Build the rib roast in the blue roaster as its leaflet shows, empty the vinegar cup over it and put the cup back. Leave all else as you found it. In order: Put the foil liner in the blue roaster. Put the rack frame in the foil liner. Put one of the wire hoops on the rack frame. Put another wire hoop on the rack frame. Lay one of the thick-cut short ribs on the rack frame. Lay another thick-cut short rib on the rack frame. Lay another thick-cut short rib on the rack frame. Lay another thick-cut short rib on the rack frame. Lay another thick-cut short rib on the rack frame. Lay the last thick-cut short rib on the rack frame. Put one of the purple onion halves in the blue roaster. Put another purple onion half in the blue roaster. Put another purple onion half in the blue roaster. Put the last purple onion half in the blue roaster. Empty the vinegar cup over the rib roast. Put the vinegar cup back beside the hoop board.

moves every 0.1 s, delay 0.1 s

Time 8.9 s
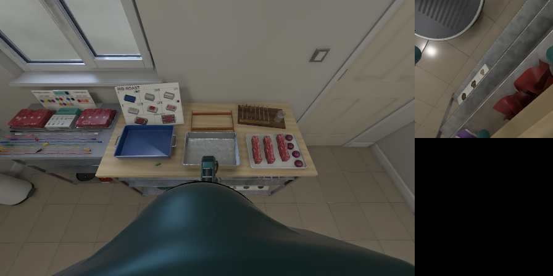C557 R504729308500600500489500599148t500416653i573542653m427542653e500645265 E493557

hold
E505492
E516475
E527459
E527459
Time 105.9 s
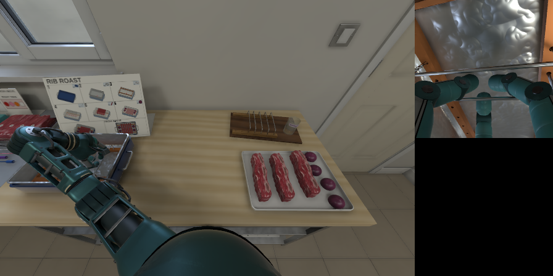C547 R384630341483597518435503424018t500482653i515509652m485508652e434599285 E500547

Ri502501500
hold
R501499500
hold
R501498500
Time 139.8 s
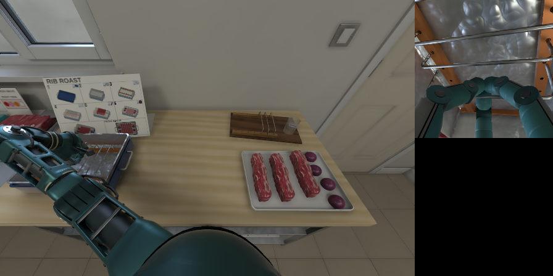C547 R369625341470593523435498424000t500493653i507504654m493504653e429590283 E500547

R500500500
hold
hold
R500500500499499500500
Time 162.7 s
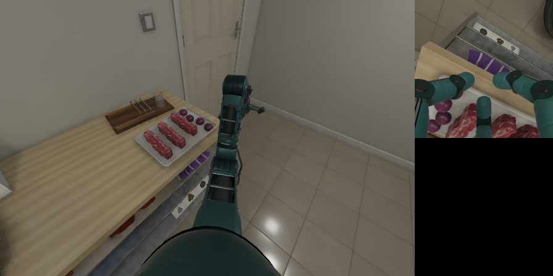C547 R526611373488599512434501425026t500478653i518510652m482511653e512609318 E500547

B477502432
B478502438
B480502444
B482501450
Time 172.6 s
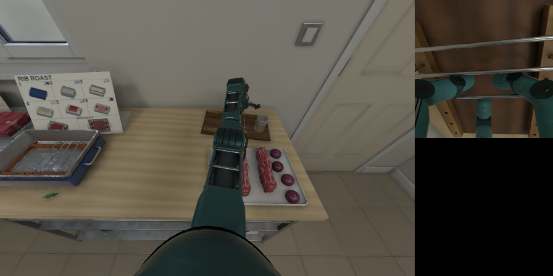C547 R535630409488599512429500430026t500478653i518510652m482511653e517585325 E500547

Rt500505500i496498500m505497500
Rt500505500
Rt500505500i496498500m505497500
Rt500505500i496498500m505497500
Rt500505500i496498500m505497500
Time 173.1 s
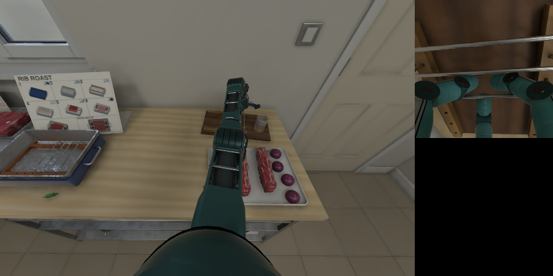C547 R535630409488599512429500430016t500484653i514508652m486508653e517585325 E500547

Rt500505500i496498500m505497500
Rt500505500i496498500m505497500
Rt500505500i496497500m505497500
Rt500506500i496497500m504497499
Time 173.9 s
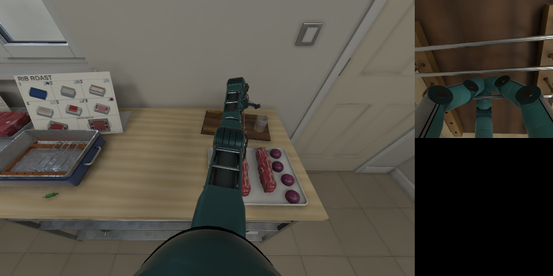C547 R535630409488599512429500430000t500492654i508504654m493504654e517585325 E500547

R494494501t500507497i492496496m509495495
R494494501t500508496i491495495m511494494
R496490501
R498479500
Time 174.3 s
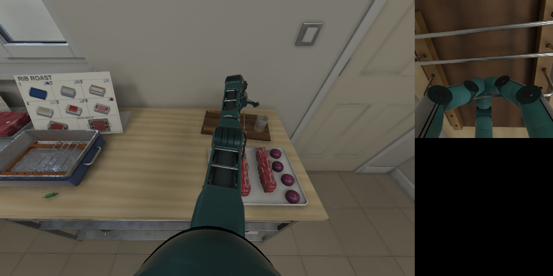C547 R533627409488599512429500430000t500493653i507504653m494503653e516584326 E500547

R498467500
R492459498499501501500
R482458496t500506497i494496497m508495496
R467471494499501501500i494497497
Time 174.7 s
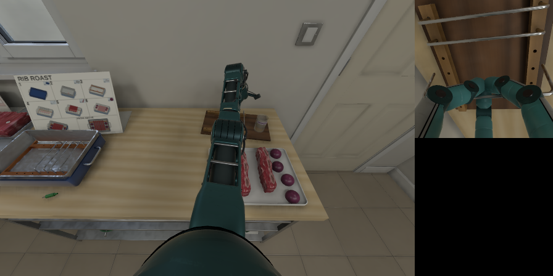C547 R531615409488599512428500430000t500493653i507504653m494503653e515577327 E500547

R454486492498501501500
R448497490497501501500
R448498490498502501500i493496496
R449499489498502502500m509495495
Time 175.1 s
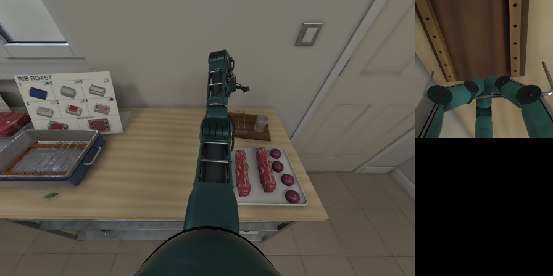C547 R514607406487599510427498431000t500493653i507504653m494503654e505578328 E500547

R449499488498502502500
R449499488498502501500
R448499488499502500500
R448499487499503500500
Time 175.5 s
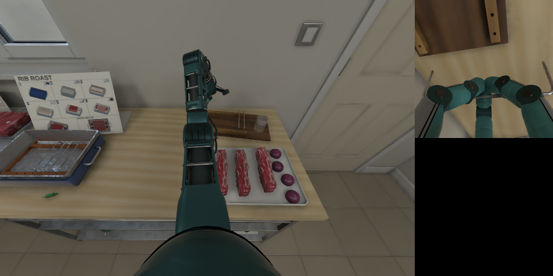C547 R492606401485599509425495434000t500493653i507504653m494503654e492582327 E500547

R449499487499503501500
R450499487499503501500
R450499486500503500500
R449499485500503500500
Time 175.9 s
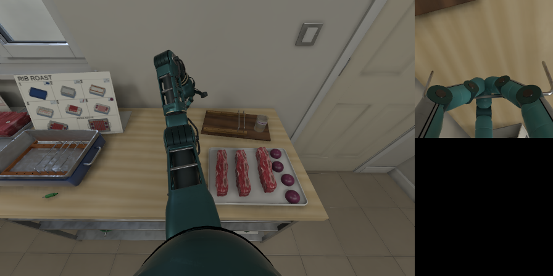C547 R470606395485599509422494437000t500493653i507504653m494503654e479582325 E500547

R449499485500503500500
R449498485501503500500
R450498484501503500500
R451499484501503500500
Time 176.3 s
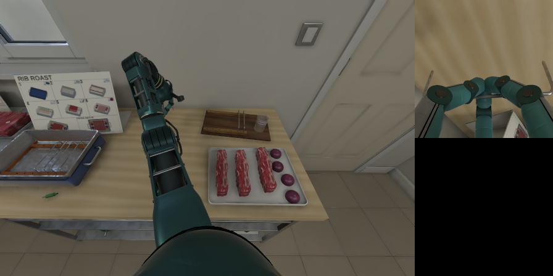C547 R448605389486598510419495441000t500493653i507504653m494503654e466580320 E500547

R453499485502503500500
R461499487502503500500
R471499490
R484499495500501500500
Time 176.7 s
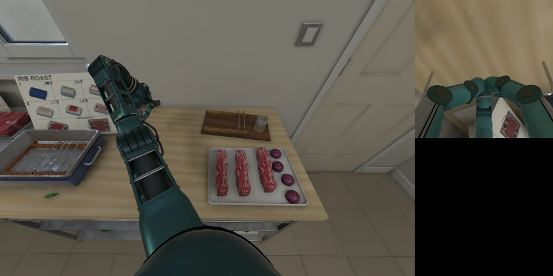C547 R428605382487598513417496445000t500493653i507504653m494503654e454575315 E500547

hold
hold
hold
R500500500
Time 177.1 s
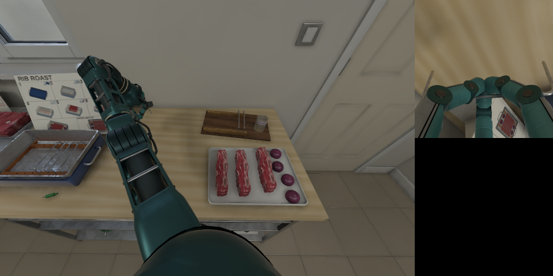C547 R424605381487598513416496446000t500493653i507504653m494503654e452572314 E500547

hold
B499500502
B498500508
B495500516
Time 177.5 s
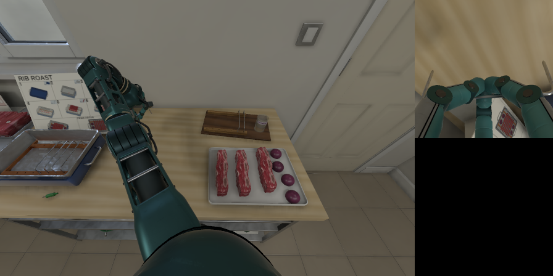C547 R424605381487598513416496446000t500493653i507504653m494503654e452572314 E500547

B492500525
R499499498501500500500 B489500533
R499499498 B486500540
R499500499 B484499548
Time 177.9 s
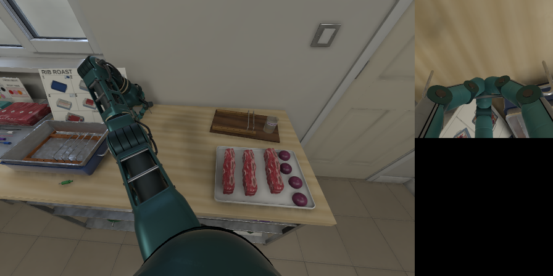C547 R424605381487598514416496446000t500493653i507504653m494503654e453572315 E500547

B482499555
R499499499 B480499560
B477499565
B476498571
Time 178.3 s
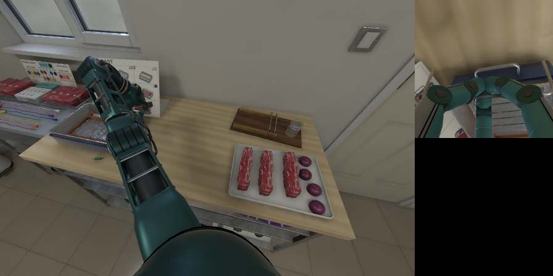C547 R424605381487598514416497446000t500493653i507504653m494503654e454573315 E500547

B475498575
R499500499 B474498577
B473498580
B472498582
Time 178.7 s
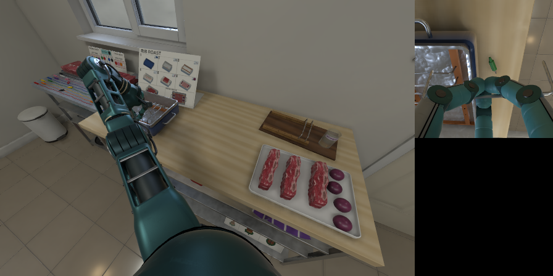C547 R424605381487598514416497446000t500493653i507504653m494503654e454572316 E500547

B472498583
B472498584
B472498583
B472498581
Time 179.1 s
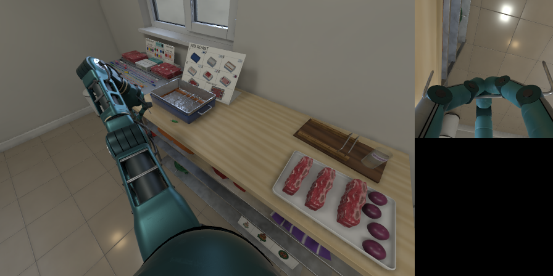C547 R423605381487598514416497446000t500493653i507504653m494503654e455572316 E500547

B473498579
B475498576
B477498570
B478498565
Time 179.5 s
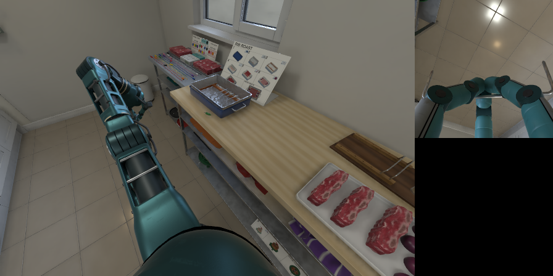C547 R423605381487598514416497446000t500493653i507504653m494503654e454573316 E500547

R502500501 B480498559
B482499553
B484499546
B486499540
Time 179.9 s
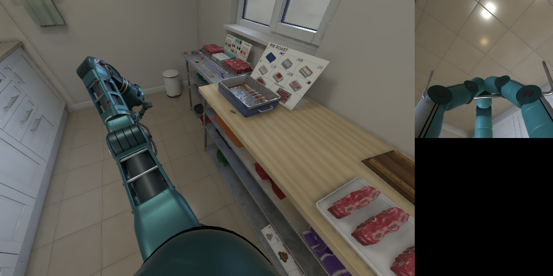C547 R424605381487598514416497446000t500493653i507504653m494503654e453573315 E500547

B489499532
R501500501 B492499524
B495499516
R502500502
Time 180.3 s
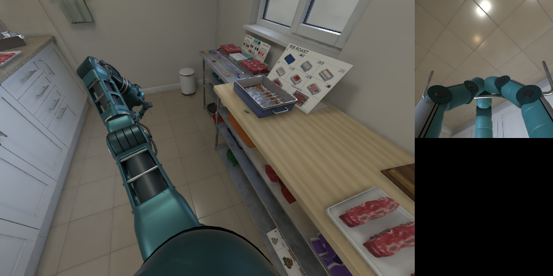C547 R424605381487598514416497446000t500493653i507504653m494503654e452573314 E500547

hold
hold
hold
hold
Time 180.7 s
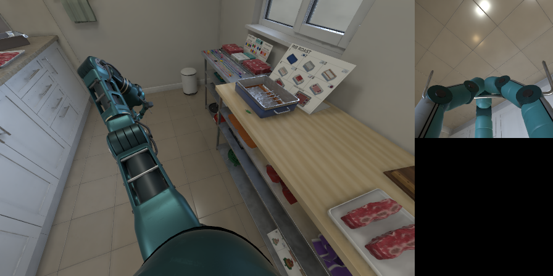C547 R424605381487598514416497446000t500493653i507504653m494503654e452573313 E500547

B500500500
B505500500
B515500499
B527500500
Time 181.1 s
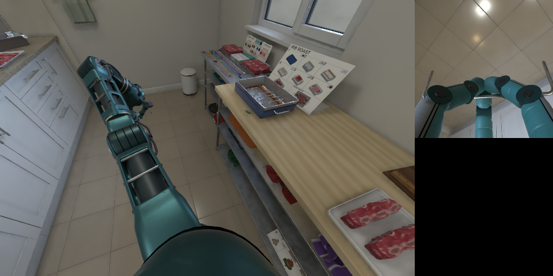C547 R424605382487598514416497446000t500493653i507504653m494503654e452573314 E500547

B538500502
B549500502
B557501501
B562501500
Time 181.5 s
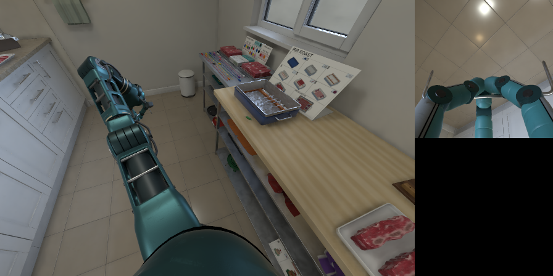C547 R424605381487598514416497446000t500493653i507504653m494503654e452573311 E500547

B565501498
B565500496
B563500496
B558500497
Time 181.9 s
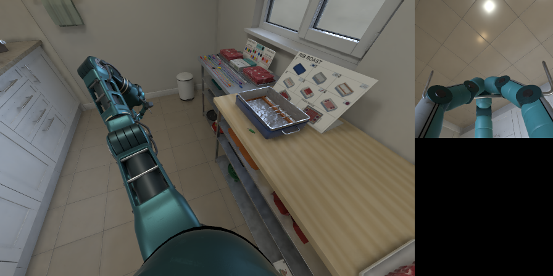C547 R424605381487598514416497446000t500493653i507504653m494503654e452573313 E500547

B551501498
B542501498
B532500497
B520500496
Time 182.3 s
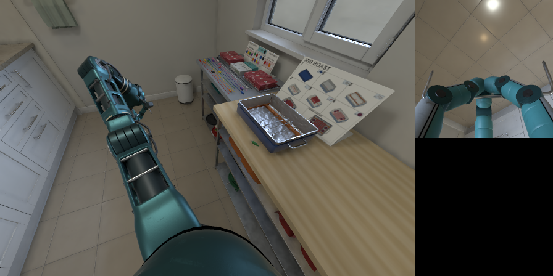C547 R424605381487598514416496446000t500493653i507504653m494503654e452572311 E500547

hold
B502500493
B503500483
B507500471
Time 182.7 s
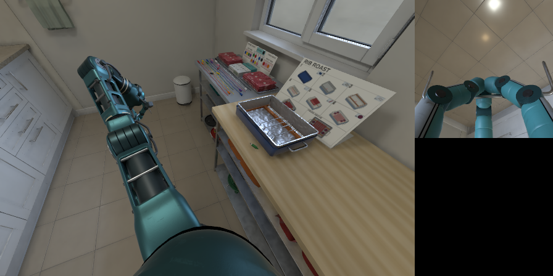C547 R424605381487598514416497445000t500493653i507504653m494503654e451573314 E500547

R502502504 B509500461
B512500451
R502499500 B514500443
R502499499 B516499435
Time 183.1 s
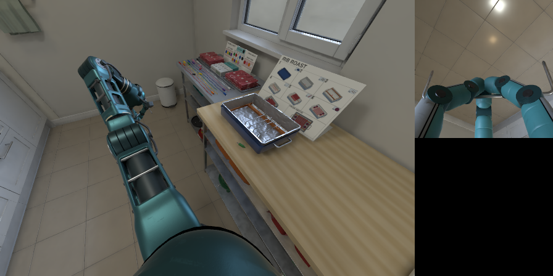C547 R424605381487598514416497446000t500493653i507504653m494503654e450572311 E500547

B517499429
B518499425
B519499423
B520499420
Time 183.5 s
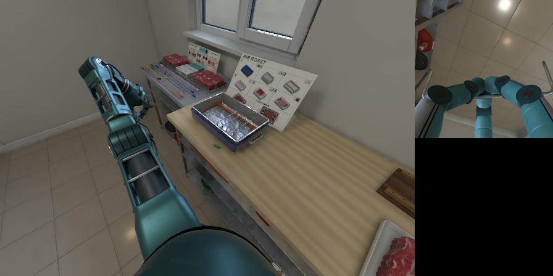C547 R425605381487598514416497446000t500493653i507504653m494503654e450573311 E500547

R501499500 B520499420
B519499421
B519499424
R500499499 B518499428
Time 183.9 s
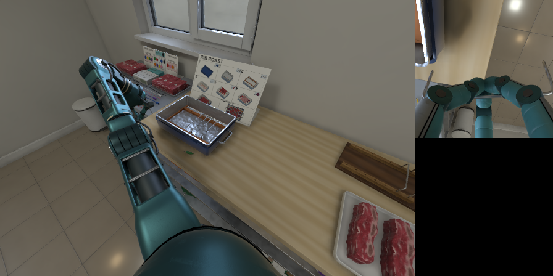C547 R425605382487598514416497446000t500493653i507504653m494503654e450573311 E500547

B516499434
B514499441
R499499499 B512499450
B510500460
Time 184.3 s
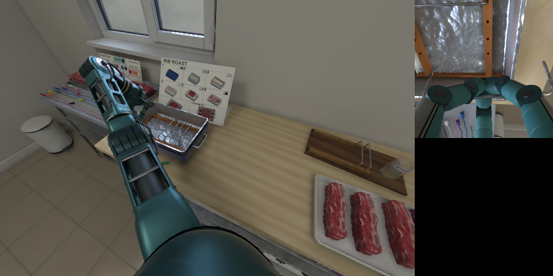C547 R425605382487598514416496446000t500493653i507504653m494503654e450573312 E500547

B508500470
R499500498 B505500481
B502500491
R498500498
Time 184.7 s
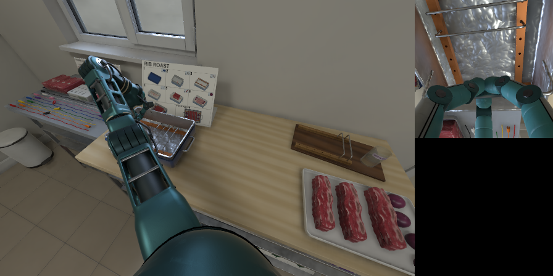C547 R424605381487598514416496446000t500493653i507504653m494503654e452573313 E500547

hold
R500499500
hold
hold
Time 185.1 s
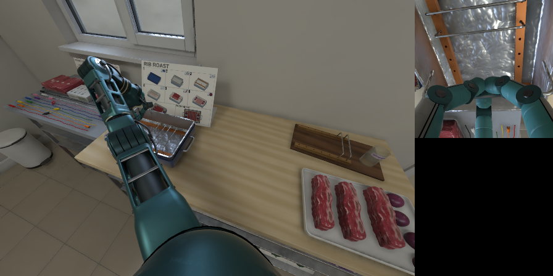C547 R424605381487598514416497445000t500493653i507504653m494503654e452573313 E500547

hold
hold
R504511500
R508523502500501500500
R510532503
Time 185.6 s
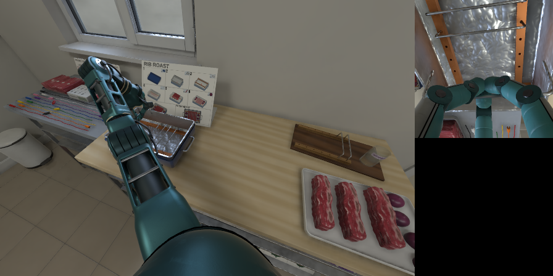C547 R425606381487598514416497445000t500493653i507504653m494503654e452575314 E500547

R511533502500501500500
R510529501500501500500
R507522501
R504512501500501500500
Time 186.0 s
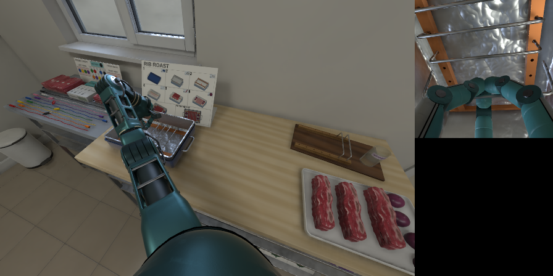C547 R429620382487598514415497447000t500493653i507504653m494503654e455586313 E500547

hold
hold
hold
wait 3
R501499499
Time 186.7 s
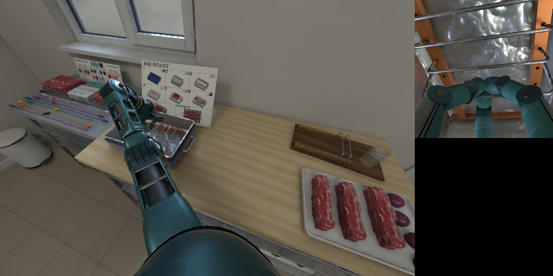C547 R430623382487598514415497448000t500493653i507504653m494503654e456588313 E500547

hold
R500500500
hold
hold
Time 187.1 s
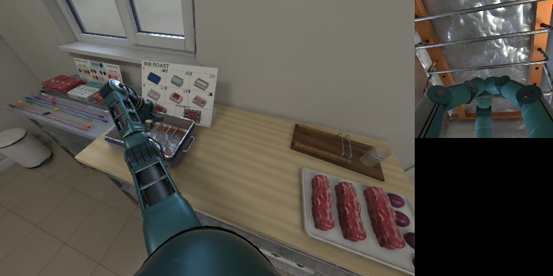C547 R430623382487598514415497448000t500493653i507504653m494503654e456588313 E500547

R496502501501500500500
R491505502
R488506503501499500500
R489505504
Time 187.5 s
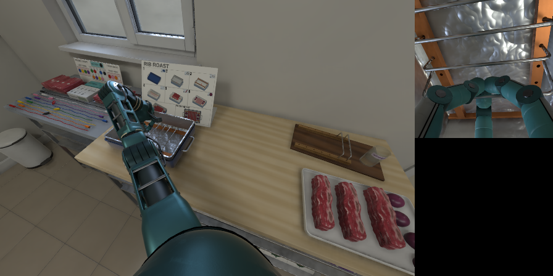C547 R428624383487598515415497448000t500493653i507504653m494503654e455587313 E500547

R493502502
R498500500501500500500
hold
hold
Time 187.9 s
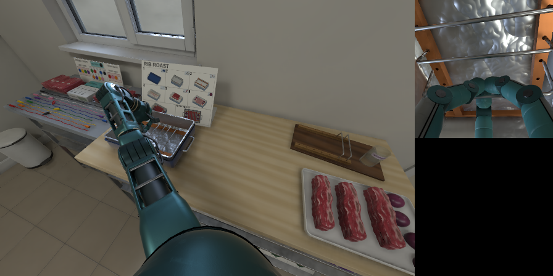C547 R425625384487598516415498447000t500493653i507504653m494503654e454584312 E500547

R500502500
R499504500
R498504500
R498503500
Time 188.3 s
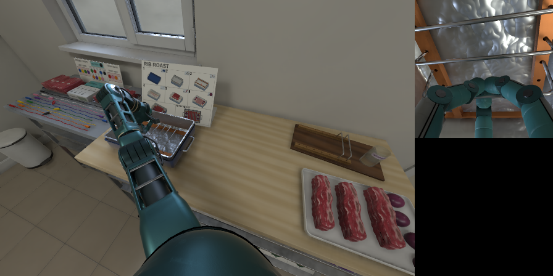C547 R425626384487598516415498447000t500493653i507504653m494503654e454585312 E500547

R498503501
R499503501
R499502501
R499503500
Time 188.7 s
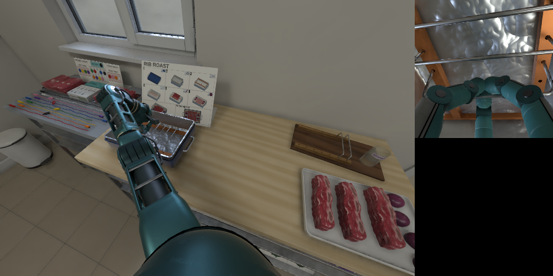C547 R424628384487598516415498447000t500493653i507504653m494503654e453584312 E500547

R501502499
R504503498
R506503498
R506504498
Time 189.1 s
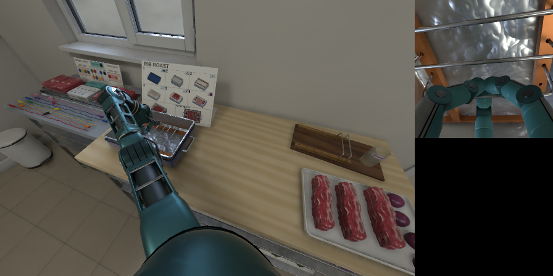C547 R425629384487598516415498447000t500493653i507504653m494503654e454586312 E500547

R505503499i494496497m507496496
R503503499
Rt500505498
hold
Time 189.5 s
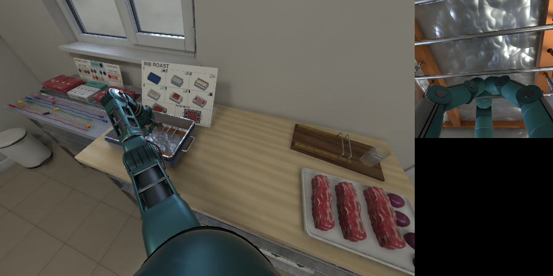C547 R427630383487598516415498447000t500493653i507504653m494503654e455590311 E500547

R500500500i494497497
Ri495497497m506496496
Rt500506497
Ri494496497m507496496
Rt500507496i493496496m508495495
Rt500508496i492495495m509495494
Rm510494494
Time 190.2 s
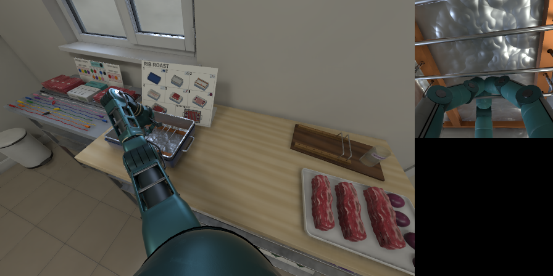C547 R427630383487598516415498447000t500493653i507504653m494504654e455590311 E500547

Rt500507496m509495494
Rt500501498i498499498m503498497
Rt500491499i507504499m493504499
Rt500486499i511506499m488507499
Ri510506500
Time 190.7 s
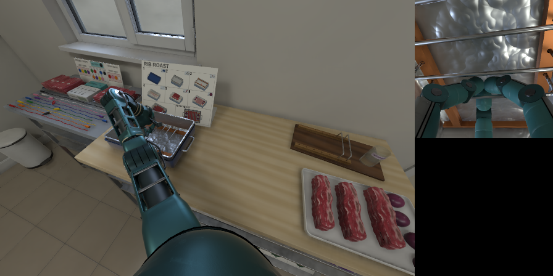C547 R427630383487598516415498447005t500489652i509505652m491505652e455590311 E500547

Ri507504501
hold
hold
hold
R500499500
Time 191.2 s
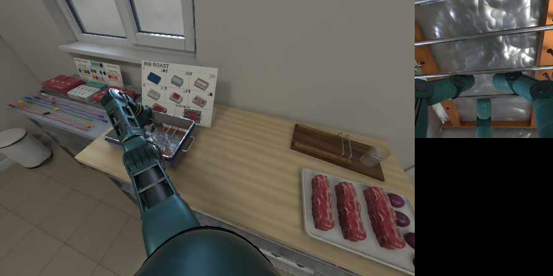C547 R427630383487598516415498447025t500479652i518510652m482511652e455590311 E500547

R500498500
R501497500
R501496499
R502496499
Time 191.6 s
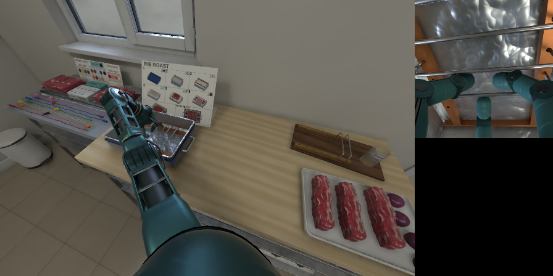C547 R427629383487598516415498447025t500479652i518510652m482511652e455590311 E500547

R503495499
R503492499499501500500
R503486499
R504475499500500500500
